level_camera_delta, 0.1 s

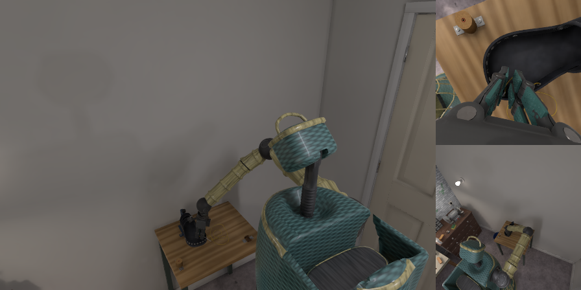R -171 1206 1216, -18 98 3, 15 0 99, 12. Camera 1313, -2 45 89, 100 5 0

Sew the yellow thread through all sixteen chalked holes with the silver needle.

R499486499
